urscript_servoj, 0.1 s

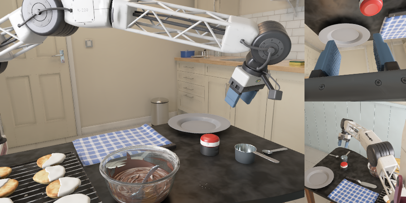R joints -52 58 2 44 20 95 46, 694 950 195, -46 -3 -89, 7 -100 0, 55. Camera 1225 411 374, -88 41 -24, 43 90 -3
servoj([-0.8994, 1.0110, 0.0427, 0.7627, 0.3466, 1.6586, 0.7999])
rq_move(106)

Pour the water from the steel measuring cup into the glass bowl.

servoj([-0.8816, 1.0805, 0.0980, 0.6064, 0.3671, 1.7200, 0.7981])
